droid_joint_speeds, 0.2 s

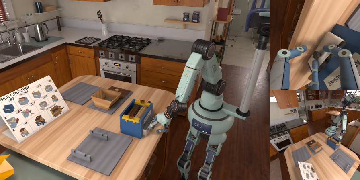R joints 8 24 128 -78 32 138, 403 -193 950, 15 -55 -82, 22 -79 57, 52, tips 0 -34 147, 29 17 147, -30 17 147. Torso joints 307. Base. Camera 1284 408 1845, -65 -57 -50, -65 76 -1

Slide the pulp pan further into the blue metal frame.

[0.10, 0.03, -0.07, -0.01, -0.04, -0.09, 0.63, 0.000, 0.000, 0.000, 0.000, 0.000, 0.000, 0.000, 0.000, 0.000, 0.000, 0.000, 0.000, 0.00]
